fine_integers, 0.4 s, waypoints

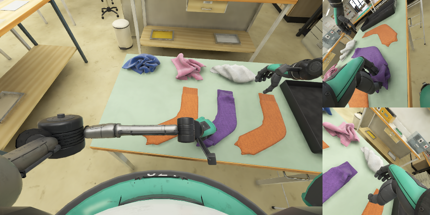R 504 -453 918, 0 0 -100, 100 5 0, 54, tips 15 12 124, 21 81 126, 4 81 125, -13 82 122, -28 84 109. L 297 -178 817, 3 -4 -100, -51 86 -5, 19, tips 15 -27 124, 21 -60 126, 4 -61 125, -13 -55 121, -28 -62 110. Base. Head 0 54. Camera 93 0 1370, 54 0 -84, 0 -100 0
50427,-45327,91778,-21644,-22719,37,5432,1520,1206,12413,2093,8140,12552,422,8135,12550,-1266,8160,12184,-2778,8410,10917,29661,-17756,81726,-8273,30116,-802,1864,1481,-2720,12429,2077,-6040,12584,414,-6128,12516,-1271,-5508,12132,-2803,-6250,10951,0,0,0,1,9492

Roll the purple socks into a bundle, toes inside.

50446,-45299,91700,-21778,-22668,-16,5507,1499,1155,12421,2109,8215,12555,354,8103,12534,-1263,8166,12180,-2770,8416,10914,29929,-18191,81536,-8295,30178,-634,323,1483,-3504,12433,2081,-5118,12554,417,-5350,12508,-1274,-4655,12177,-2765,-5283,10957,-56,23,3,1,9490
